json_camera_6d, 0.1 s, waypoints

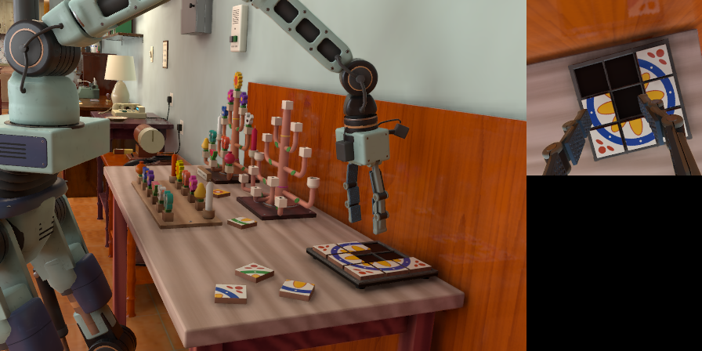R 207 84 1049, 11 96 27, 43 20 -88, 70. Camera 379, 6 -98 -20
{"arm": {"position": [0.207, 0.084, 1.049], "rotation": [0.896, -0.213, 0.388, 0.429, 0.198, -0.881], "gripper": 0.070}}

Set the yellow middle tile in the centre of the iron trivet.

{"arm": {"position": [0.080, 0.025, 1.149], "rotation": [0.898, -0.196, 0.393, 0.430, 0.209, -0.878], "gripper": 0.070}}
